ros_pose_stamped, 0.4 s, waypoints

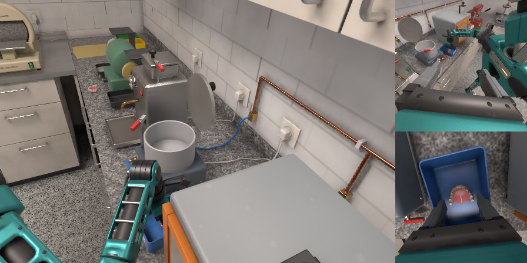R 300 -484 47, 15 -14 -98, -66 -75 0, 71. L 312 81 434, -24 -86 -45, -94 32 -12, 94. Camera -110 -690 706, 77 23 -60, 33 -94 6
right_pose: {position: {x: 0.3003, y: -0.4843, z: 0.0471}, orientation: {x: 0.931, y: -0.350, z: 0.097, w: 0.038}}
right_gripper: {position: 0.0711}
left_pose: {position: {x: 0.3116, y: 0.0810, z: 0.4338}, orientation: {x: 0.468, y: -0.711, z: 0.346, w: 0.393}}
left_gripper: {position: 0.0940}

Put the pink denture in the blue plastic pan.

right_pose: {position: {x: 0.2816, y: -0.4663, z: 0.1224}, orientation: {x: 0.919, y: -0.363, z: 0.141, w: 0.055}}
right_gripper: {position: 0.0940}
left_pose: {position: {x: 0.3115, y: 0.0810, z: 0.4338}, orientation: {x: 0.468, y: -0.711, z: 0.346, w: 0.393}}
